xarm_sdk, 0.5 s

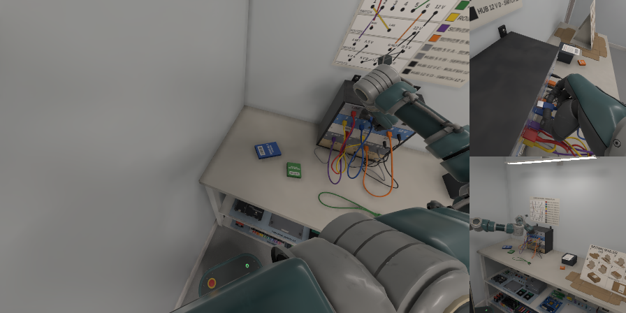R 353 -651 216, 34 -27 -90, -69 -72 -5, 3, tips 16 34 106, 18 58 109, 7 46 63, -10 43 56, -22 42 50. Base. Camera 117 -33 633, 54 -21 -82, -37 -93 0
arm.set_servo_cartesian([353.2, -651.2, 216.2, -176.7, -25.6, -45.3])
arm.set_gripper_position(26)
arm.move_thumb(16.2, 33.7, 106.5)
arm.move_index(18.2, 57.6, 109.0)
arm.move_middle(6.7, 45.7, 62.6)
arm.move_ring(-9.9, 43.4, 56.0)
arm.move_little(-22.0, 42.0, 50.4)
base.move(0.0, 0.0, 0.0)

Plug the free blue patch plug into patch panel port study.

arm.set_servo_cartesian([349.6, -647.2, 216.3, -176.8, -25.7, -45.1])
arm.set_gripper_position(0)
arm.move_thumb(20.2, 52.7, 95.5)
arm.move_index(22.5, 38.6, 96.0)
arm.move_middle(6.8, 45.3, 61.9)
arm.move_ring(-9.9, 43.5, 56.1)
arm.move_little(-21.5, 41.6, 50.8)
base.move(0.1, -0.1, 0.0)
